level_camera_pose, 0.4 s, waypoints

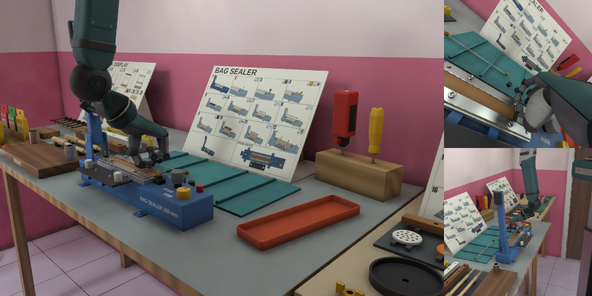R -160 269 816, 0 100 7, 82 -4 57, 0, tips 12 39 106, 23 53 108, 6 44 70. Base. Camera 1138, 0 26 96, 100 1 0
R460567454500600507582496557000t500500500i500500500m500500500 B500500500

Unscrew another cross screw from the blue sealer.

R460568454500600506582496557000t498496500i503504500
